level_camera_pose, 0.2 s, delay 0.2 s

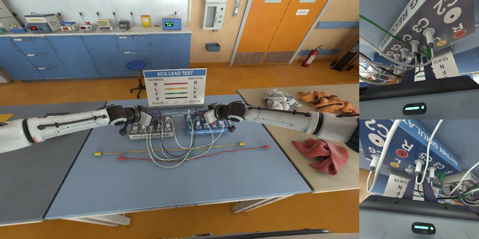R 104 468 498, -44 64 63, -82 0 -57, 24. L -120 466 480, 42 64 64, -84 0 55, 24. Base. Head -4 46. Camera 536, 0 72 70, 100 0 0
R526617374456564563418500443024 L470616370542564564416500555024 B500500500 E500500

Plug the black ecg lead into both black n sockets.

R528602372459571558421505439024 L468601367539570559419495559024
